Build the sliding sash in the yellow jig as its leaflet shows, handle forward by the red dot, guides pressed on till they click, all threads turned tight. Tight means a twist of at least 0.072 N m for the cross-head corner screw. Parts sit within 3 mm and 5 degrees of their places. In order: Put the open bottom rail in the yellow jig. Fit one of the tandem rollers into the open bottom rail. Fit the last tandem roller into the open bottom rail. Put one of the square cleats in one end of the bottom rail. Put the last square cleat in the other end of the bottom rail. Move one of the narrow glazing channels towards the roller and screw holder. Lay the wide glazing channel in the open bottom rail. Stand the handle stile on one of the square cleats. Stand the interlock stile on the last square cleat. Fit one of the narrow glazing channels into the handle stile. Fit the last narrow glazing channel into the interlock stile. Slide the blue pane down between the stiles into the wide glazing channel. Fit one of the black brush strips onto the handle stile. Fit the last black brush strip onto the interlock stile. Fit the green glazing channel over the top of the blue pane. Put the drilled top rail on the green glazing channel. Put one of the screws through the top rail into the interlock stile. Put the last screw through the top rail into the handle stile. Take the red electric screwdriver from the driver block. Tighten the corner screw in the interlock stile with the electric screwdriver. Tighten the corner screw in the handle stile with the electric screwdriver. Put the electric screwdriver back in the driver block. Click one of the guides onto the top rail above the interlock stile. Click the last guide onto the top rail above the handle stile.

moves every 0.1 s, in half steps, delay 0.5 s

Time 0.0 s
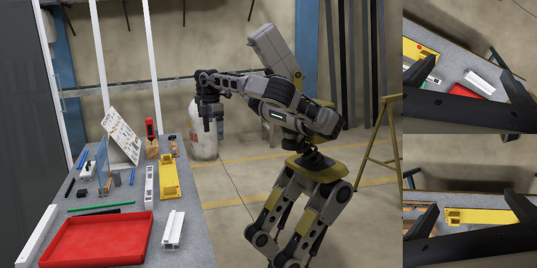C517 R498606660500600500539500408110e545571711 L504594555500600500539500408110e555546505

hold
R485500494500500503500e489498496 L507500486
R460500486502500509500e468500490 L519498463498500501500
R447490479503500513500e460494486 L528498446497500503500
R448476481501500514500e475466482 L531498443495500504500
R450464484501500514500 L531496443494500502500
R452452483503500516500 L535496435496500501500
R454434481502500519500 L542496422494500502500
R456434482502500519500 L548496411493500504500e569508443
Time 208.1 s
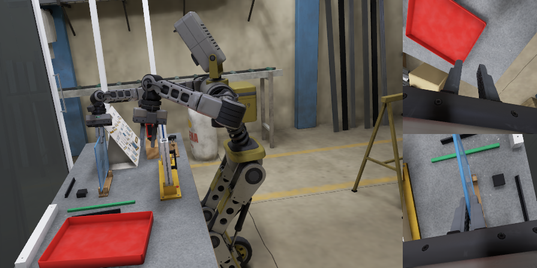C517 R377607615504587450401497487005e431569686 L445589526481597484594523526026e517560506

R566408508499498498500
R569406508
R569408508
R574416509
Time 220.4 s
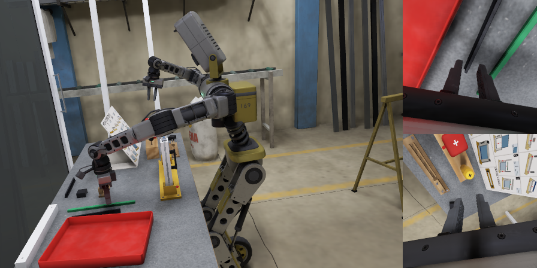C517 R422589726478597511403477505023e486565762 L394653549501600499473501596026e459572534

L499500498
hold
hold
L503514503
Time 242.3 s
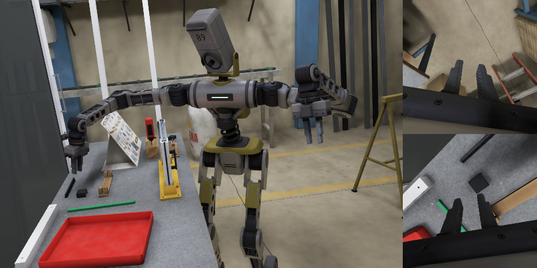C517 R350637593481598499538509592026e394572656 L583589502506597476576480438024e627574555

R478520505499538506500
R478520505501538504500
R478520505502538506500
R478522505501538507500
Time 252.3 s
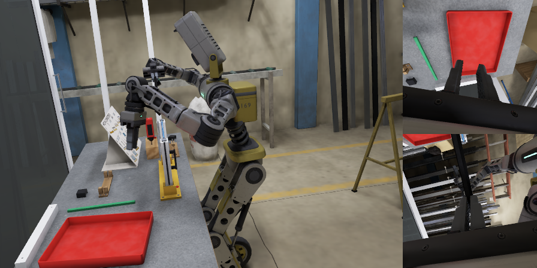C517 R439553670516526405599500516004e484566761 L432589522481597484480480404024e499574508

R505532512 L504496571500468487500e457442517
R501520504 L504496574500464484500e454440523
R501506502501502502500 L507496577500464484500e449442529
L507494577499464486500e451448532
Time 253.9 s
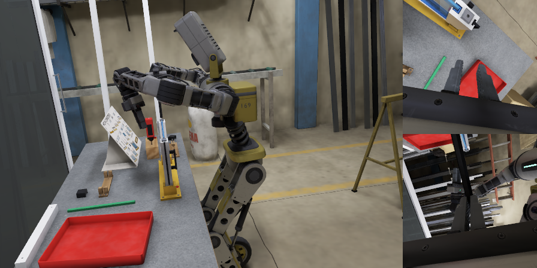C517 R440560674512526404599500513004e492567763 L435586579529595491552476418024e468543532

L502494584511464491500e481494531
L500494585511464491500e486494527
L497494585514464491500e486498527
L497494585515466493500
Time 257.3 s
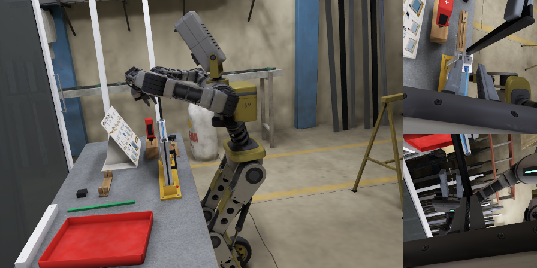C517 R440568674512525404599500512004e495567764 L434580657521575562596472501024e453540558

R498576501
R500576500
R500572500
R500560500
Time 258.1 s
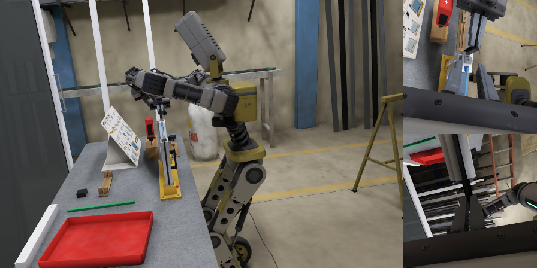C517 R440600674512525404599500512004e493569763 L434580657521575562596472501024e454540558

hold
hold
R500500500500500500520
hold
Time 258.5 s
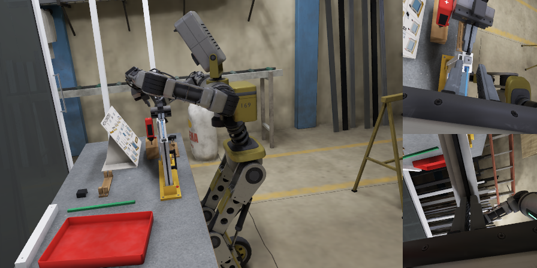C517 R440609674512525404599500512004e491570763 L434580657521575562596472501024e454540558

hold
hold
hold
hold
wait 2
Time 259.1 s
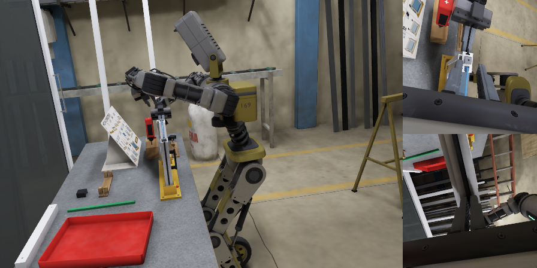C517 R440610674512525404599500512005e491570763 L434580657521575562596472501024e453540558

R498486523 L496506493498510501510
R494472543503498500500 L494512484500520503500
R491470552513494503500 L495516478500530503500
R489476550522488508500 L491520474497536503500
R489484543529484510500 L490522472497538503500
R490490535532482510500 L491522471497538503500
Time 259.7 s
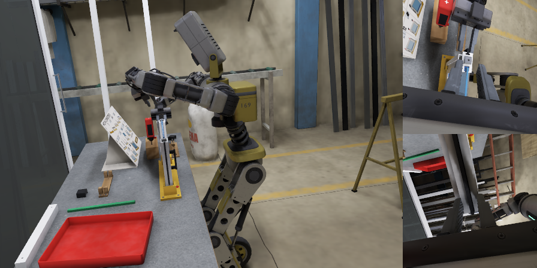C517 R440610674512525404599500512024e492570763 L434580657521575562596472501024e453541558

R491492530532482510500 L491522471498538504500
R491492530532482510500 L490522472498540504500
R490492532532482510500 L489522470497540503500
R489492530533482512500 L490522469497538503500e493508529
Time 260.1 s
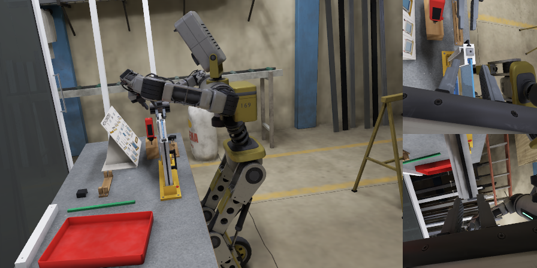C517 R438604685516537408598502518024e494568764 L432584652534577555594474479034e450547561

R489490530531482513500 L490524469498538504500
R490490532530482514500 L489522470499538506500
R488490533528482516500 L489522470498538504500
R485490533530482517500e476492493 L487520469498538504500
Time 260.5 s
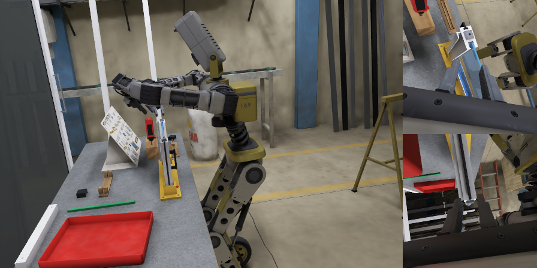C517 R437602692524559423595503532024e489569763 L430589646546578542584476452034e448552566

R485490533530482517500e479490494 L487522469499538506500
R485488533528482518500 L486524470499538506500
R485488533527482520500 L486522470499538506500
R485488533528482521500 L486522470501538504500
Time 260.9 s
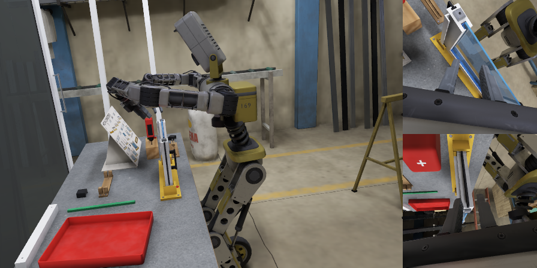C517 R434600699526577442589503545024e483569761 L428593639554580527568478430034e446554572

R485488533526482522500 L487522469500538503500
R484486531525482521500 L486522470500540503500
R483486532523482522500 L486520470501540504500e501492520
R483486532523482525500e506492501 L486522470501538504500e505488512
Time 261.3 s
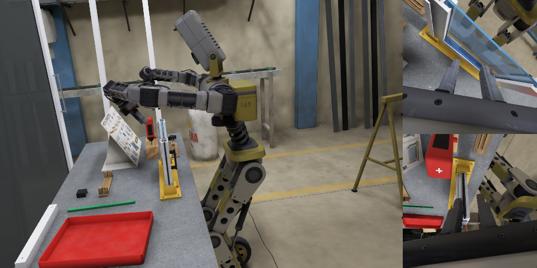C517 R431598706521591464582504557024e480568760 L425598632556582510546479414034e446556577

R483484532523482525500 L483520470502538506500e502486512
R481482531523482525500 L483520470502538506500e501488507
R481486531523482525500 L483522470503538503500e501494504
R484486528519484523500 L484522471503540503500e499504498
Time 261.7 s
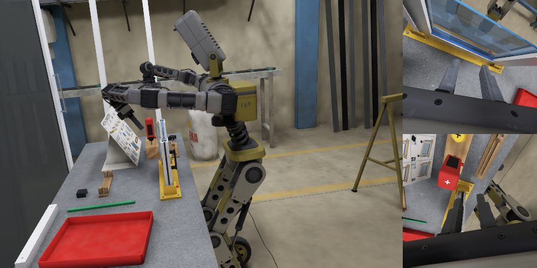C517 R427595713509598484573504569024e478567759 L422603626555583495519481404034e445557581

R488488523515488519500 L483520473503540503500e500502497
R490490516511490514500 L481522471503538503500e501502492
L481522471503538503500
L483522473504538502500
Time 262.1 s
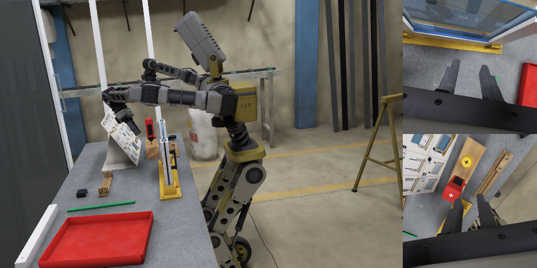C517 R423592720491600502561504579024e481566760 L418608619548585481492483402034e446555583

L483522473504538502500
L481522471504538502500
R500500500 L483520473504538502500
L483520473504538502500
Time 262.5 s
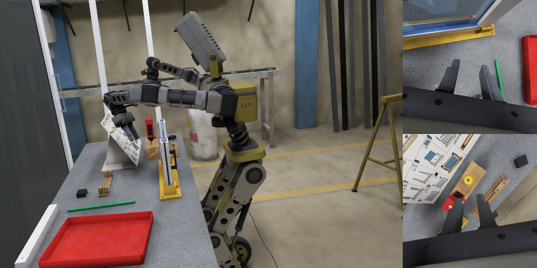C517 R421589725478597511554503584024e483566761 L414612613539587470464484408034e446556581

L481522474504538502500
L481522474503538500500e502496483
L482520476503538500500
L481520474503538500500
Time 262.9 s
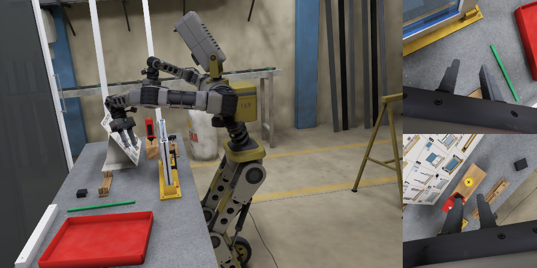C517 R421589725478597511554503584024e483566761 L411617607528588463439486422034e446556577

L481522474504538499500
L482522476504538499500
L482520476504538499500
L482520476504538499500
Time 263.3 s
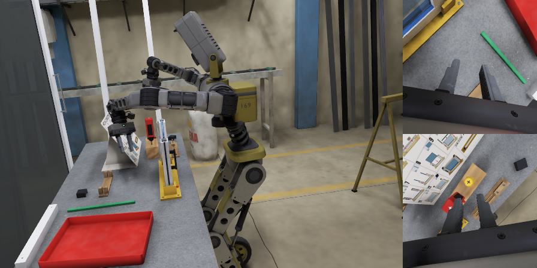C517 R421589725478597511554503584024e483566761 L407622601516589458419488442034e446556572

L482522476504538499500
L482522476504538499500
L482522476504538499500
L484522477503538497500
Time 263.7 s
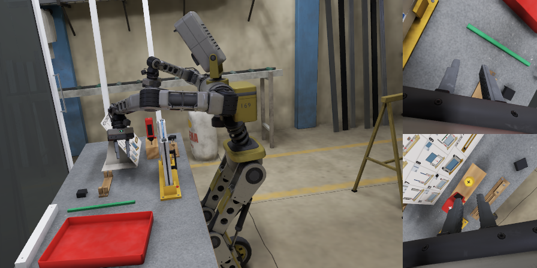C517 R421589725478597511554503584024e483566761 L403626596505591458406490467034e447557566

L484520477503538497500
L484520477503538497500
L482520476503538497500
L484522477503538497500
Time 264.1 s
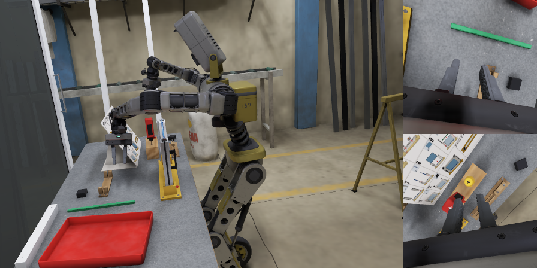C517 R421589725478597511554503584024e483566761 L399631590494592461400492495034e448559560

L484522477503538497500
L484522477502538499500
L485520479500538497500e509504480
L485520479502538496500e509506480
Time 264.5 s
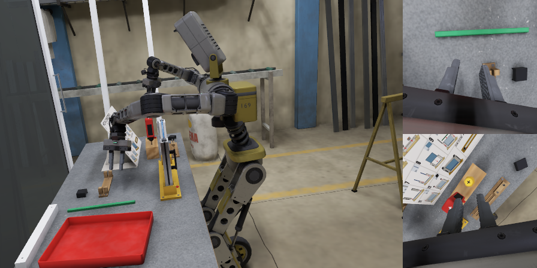C517 R421589725478597511554503584024e483566761 L395636585486593466403494524034e450561553

L484520477502538496500e509510480
L485522476500538497500e511514478
L485522476500538497500e509510482
L485522479502538496500e509514482
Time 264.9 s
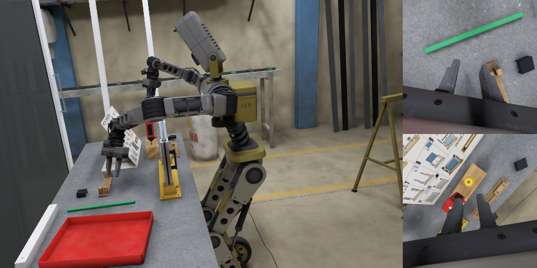C517 R421589725478597511554503584024e483566761 L392640580478594473414495551034e452563548

L485520479499538496500
L487522477499538496500
L487522477500540497500
L485520476500540497500
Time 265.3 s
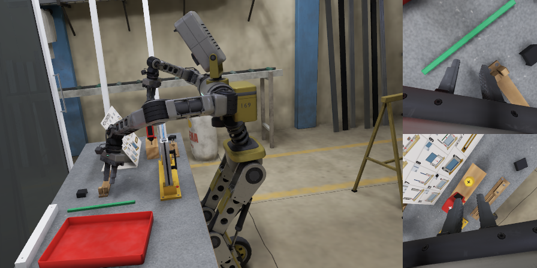C517 R421589725478597511554503584024e483566761 L388645575475595481432497573034e454565544

L487520477499538496500
L488518479499534496500
L490516485500528497500
L493510488500520500500
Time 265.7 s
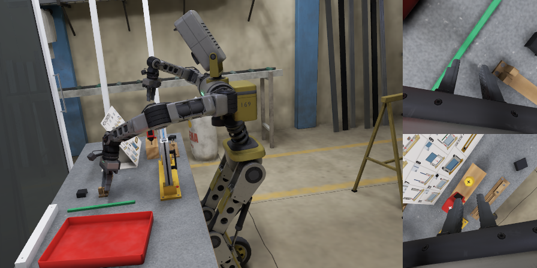C517 R421589725478597511554503584024e484565761 L385650571474596488456499590034e456569541

L498506494500510500500
hold
hold
hold
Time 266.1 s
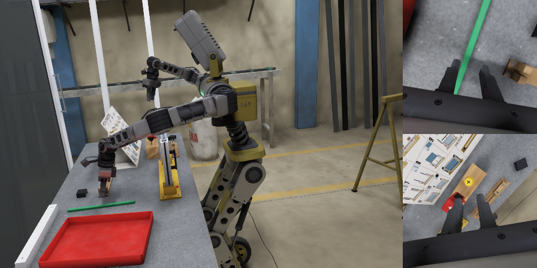C517 R421589725478597511554503584024e484565761 L382654566474596495481500598034e456573540

L500512503
L498526504
L497534503500500497500
L497534500
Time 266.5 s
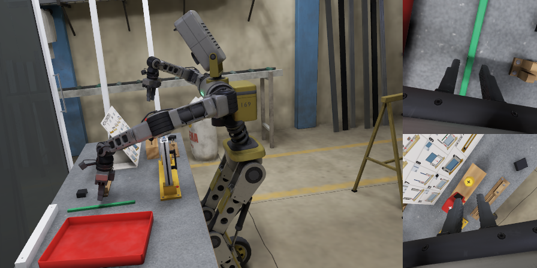C517 R421589725478597511554503584024e484565761 L382655565474597497488500599034e457574539

L497532500500500500500
L497526500
L497514500
L500504500
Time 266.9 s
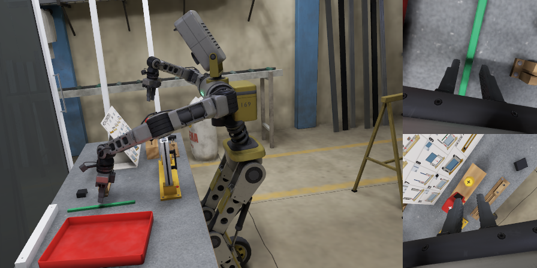C517 R421589725478597511554503584024e484565761 L381660565475597497488500599034e456577541

hold
L500500500500500500466
hold
hold
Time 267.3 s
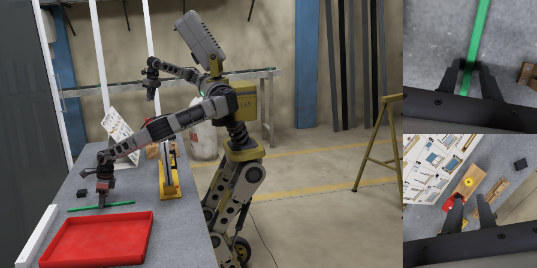C517 R421589725478597511554503584024e484565761 L381665565475597497488500599034e455581544

hold
hold
hold
L500474500500498500500
L501450502500494500500
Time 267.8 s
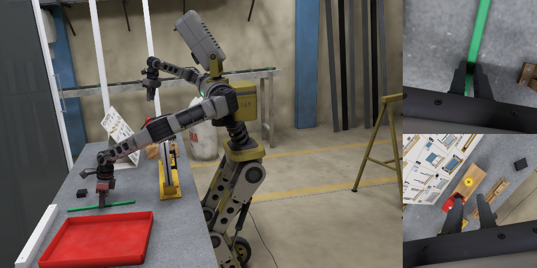C517 R421589725478597511554503584024e484565761 L381665565475597497488500599013e455581544

L504442502500482500500
L508452504500470500500e496464495
L508460504500464500500e497464500
L509464505500464500500
L509466505500462500500
L511466507499462498500
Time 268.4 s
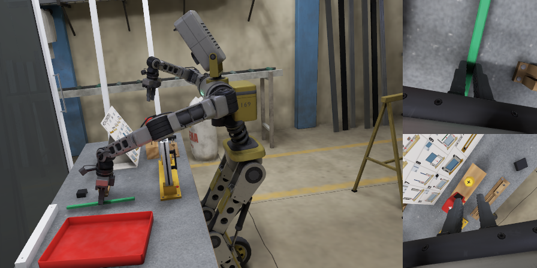C517 R421589725478597511554503584024e484565761 L381658566475597496484500599013e456576541

L509464508499462498500
L511464507500462500500
L509466505500462500500
L509466505500464500500
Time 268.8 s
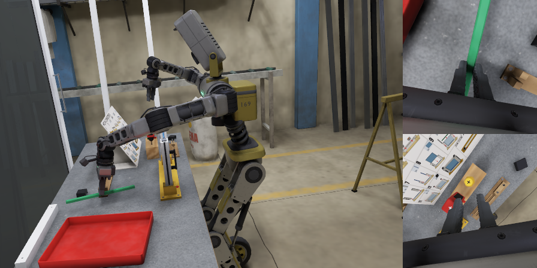C517 R421589725478597511554503584024e484564761 L383650566476597490459499591013e455569541

L511464507500464500500
L511464507500462500500e498474510
L511466507502462499500
L511466507502462499500
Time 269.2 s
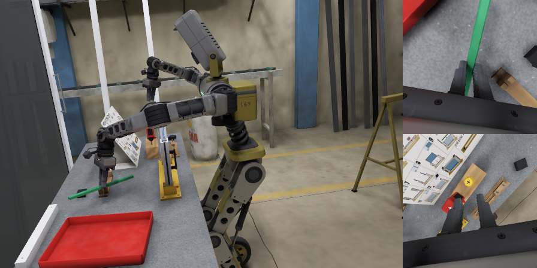C517 R421589725478597511554503584024e484564761 L385642568480597483434500575013e455565542

L509466505500462500500
L511466507499464498500
L511464507499464498500
L512464508500462500500
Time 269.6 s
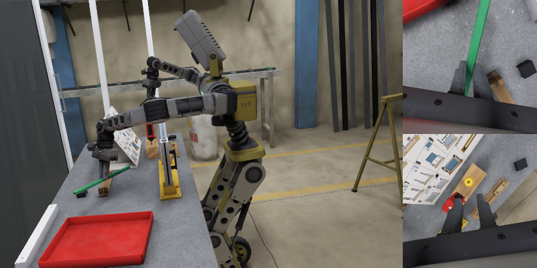C517 R421589725478597511554503584024e484565761 L387634569486597479416499554013e454561544

L511466507500462500500
L511466507500464500500e497480513
L512466508500464500500e499478511
L512464508500462500500
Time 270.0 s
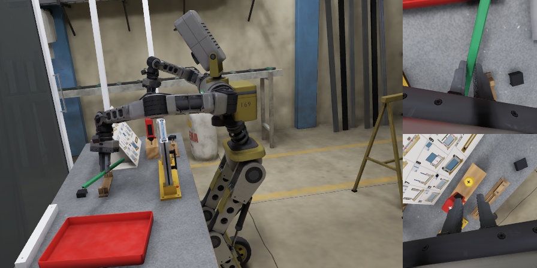C517 R421589725478597511554503584024e484565761 L390627571493597476404500528013e453557547

L511464507500462500500
L510466510500462500500
L510466510500462500500
L512466508499464498500
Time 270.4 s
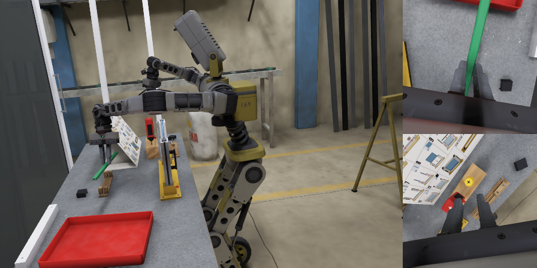C517 R421589725478597511554503584024e484565761 L392619572500597475400500500013e453553549

L512466508500464497500
L510466510500462500500
L510464510500462500500e503478510
L510466510500464500500
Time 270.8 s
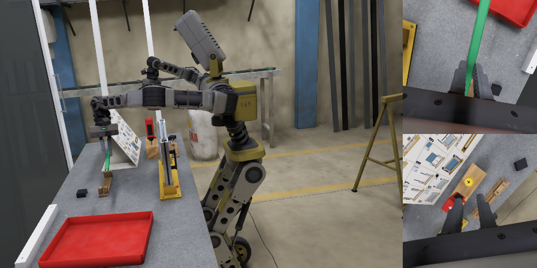C517 R421589725478597511554503584024e484565761 L395612574507597475404499471013e452551551

L512468511500464500500
L513472513500462500500
L517476514500462500500
L518478516500464500500
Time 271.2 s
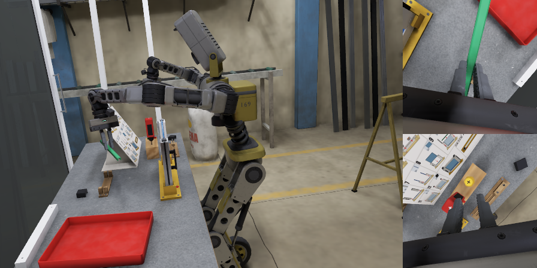C517 R421589725478597511554503584024e484565761 L397604576514597478416500446013e452547553

L520482518502464499500
L519488520502462499500
L523492522500462500500
L526494525500462500500e508488491
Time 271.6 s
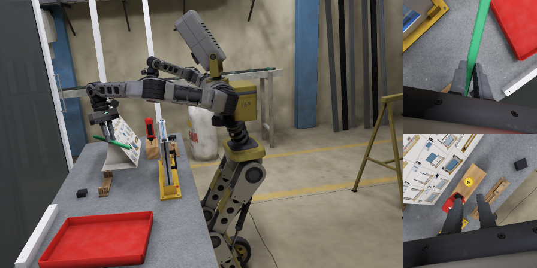C517 R421589725478597511554503584024e484565761 L400597579519597483435500424013e453545554

L527498527500462500500e510488490
L527500527500462500500e508492488
L527500527502462499500e509496485
L527500527502462499500e510492487
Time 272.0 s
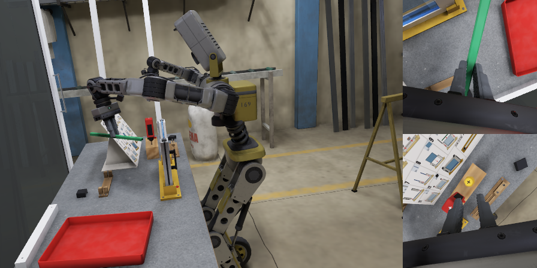C517 R421589725478597511554503584024e484565761 L404594583523597489458500409013e454543552

L527500527500464500500
L527498527500464500500
L526498528502462499500
L526500528502462499500
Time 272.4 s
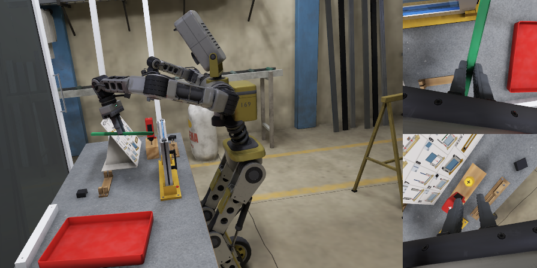C517 R421589725478597511554503584024e484565761 L410594589525597496486500401013e456541549

L527500527500462500500
L527500527500462500500
L524500527500462500500
L524500527500462500500e514484491
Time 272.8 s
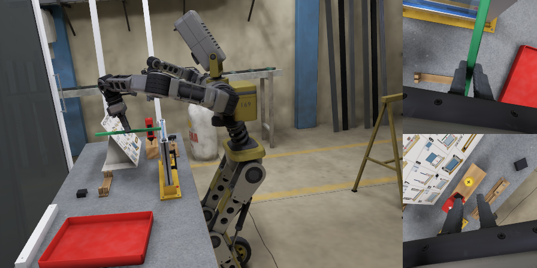C517 R421589725478597511554503584024e484565761 L416593594525597503514500401013e458540547

L527498527502462499500e515480493
L527498527502462499500
L524500527500464500500
L524500527500464500500
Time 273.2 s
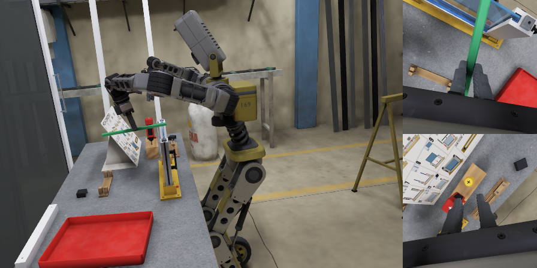C517 R421589725478597511554503584024e484565761 L422594600523597510542500409013e461538544

L524500527500462500500
L526500525500462500500
L526498525500462500500
L524498527502462499500
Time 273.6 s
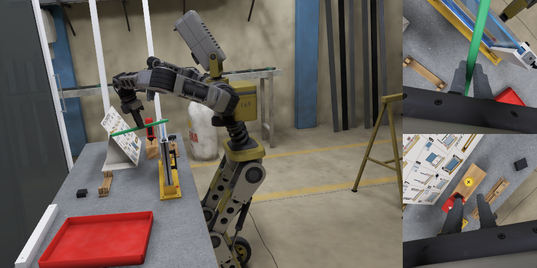C517 R421589725478597511554503584024e484565761 L428593606520597517566500425013e464534542

L524500527502464499500e515474506
L524500527500464500500
L524498527500462500500
L525500524500462500500
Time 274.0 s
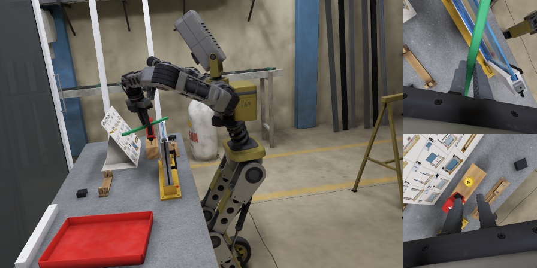C517 R421589725478597511554503584024e484565761 L433594612514597521584500446013e467531541

L525500524500462500500
L525500524500464500500
L523502522500466500500
L521506522500468500500
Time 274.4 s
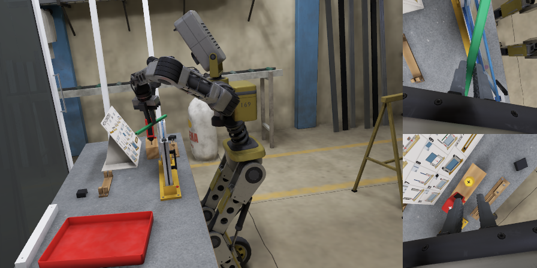C517 R421589725478597511554503584024e484565761 L439593618507597525596500471013e470525543

L514518514500480500500
L505530506500490500500
L501524502
hold
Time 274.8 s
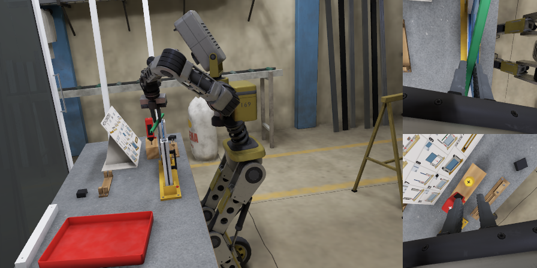C517 R421589725478597511554503584024e484565761 L444594623500597526600500499013e473519546

hold
hold
L501510502
L503518500500500497500e495500509
